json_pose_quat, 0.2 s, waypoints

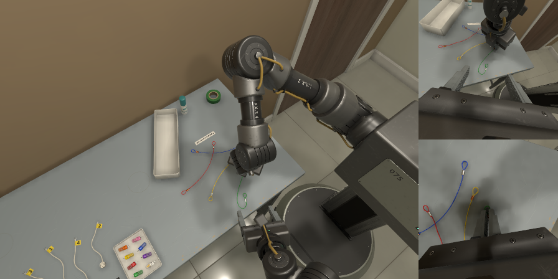R 346 -374 19, -29 -18 -94, -53 85 0, 5. L 459 -209 136, -34 -69 -64, -90 44 0, 81. Camera 668 -127 920, -27 -40 -88, -82 57 -1
{"right": {"position": [0.346, -0.374, 0.019], "rotation": [0.169, 0.270, -0.947, 0.049], "gripper": 0.005}, "left": {"position": [0.459, -0.209, 0.136], "rotation": [0.359, 0.479, -0.769, 0.222], "gripper": 0.081}}

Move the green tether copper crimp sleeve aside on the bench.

{"right": {"position": [0.345, -0.373, 0.016], "rotation": [0.168, 0.270, -0.947, 0.049], "gripper": 0.000}}
